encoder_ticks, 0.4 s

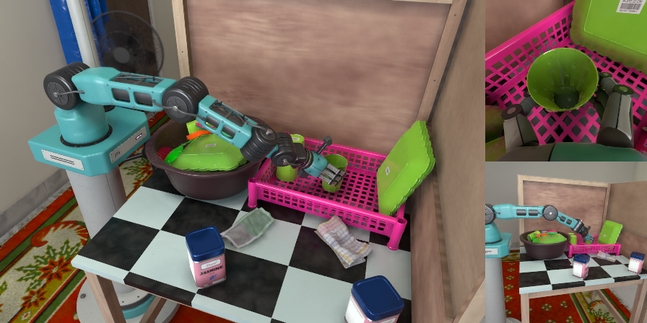R joints -2 82 42 -35 8 68, 798 199 90, 58 58 -57, 71 -70 0, 65, tips 0 -43 121, 19 37 123, 0 37 123, -19 34 123. Camera 899 -741 775, -32 75 -58, 92 39 -1
2025,2978,2527,1653,2141,2816,65,0,-43,121,19,37,123,0,37,123,-19,34,123

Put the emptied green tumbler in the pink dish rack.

2034,2940,2597,1648,2118,2794,93,0,-56,122,19,54,123,0,54,123,-19,54,123
